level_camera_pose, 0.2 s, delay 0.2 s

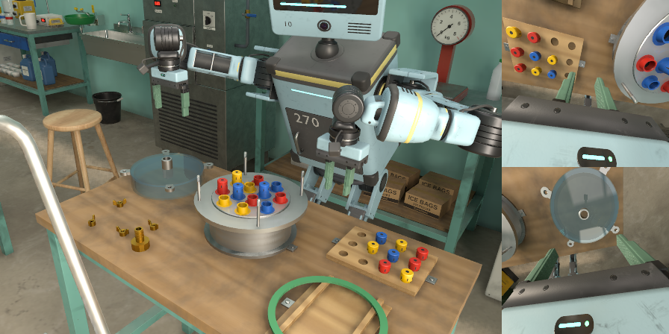R -238 426 1294, 0 100 0, -79 0 62, 110. L 215 498 929, -1 100 1, -79 -1 61, 37. Base. Camera 1522, 1 43 90, 100 -1 0
R441606574500600500421500562110 L554624482499600501421499561037 B500500500

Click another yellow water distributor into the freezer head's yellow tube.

L571641475500600501421499561037
